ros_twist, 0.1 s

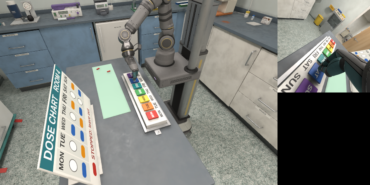R 348 223 59, 0 0 -100, 0 100 0, 0, tips 10 40 101, 17 36 103, 5 41 105. Base. Camera 523 845 536, -22 -71 -67, -95 32 -2

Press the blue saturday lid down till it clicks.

twist: {linear: {x: -0.001, y: 0.123, z: -0.037}, angular: {x: 0.00, y: 0.00, z: 0.00}}
gripper: {position: 0.000}
thumb: {thumb_x: 0.000, thumb_y: 0.000, thumb_z: 0.000}
index: {index_x: 0.000, index_y: 0.000, index_z: 0.000}
middle: {middle_x: 0.002, middle_y: -0.008, middle_z: -0.012}
cmd_vel: {linear: {x: 0.000, y: 0.000}, angular: {z: 0.00}}
